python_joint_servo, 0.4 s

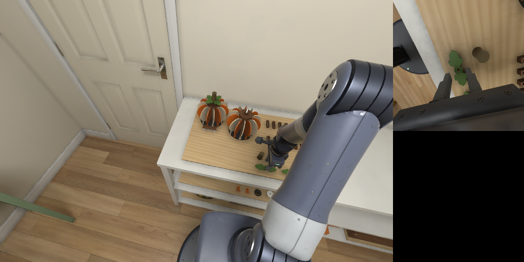R joints 11 44 104 0 31 79, 437 -77 880, 0 0 -100, 100 0 0, 33. Torso joints 570. Base. Camera 14 170 1588, 60 14 -79, 22 -97 0
arm.servo_j([0.200, 0.775, 1.818, -0.004, 0.543, 1.372])
arm.gripper.move(0.033)
torso.move(0.570)
base.move(0.000, 0.000, 0.000)

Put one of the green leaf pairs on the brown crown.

arm.servo_j([0.198, 0.783, 1.816, -0.004, 0.537, 1.373])
base.move(0.000, 0.000, 0.001)
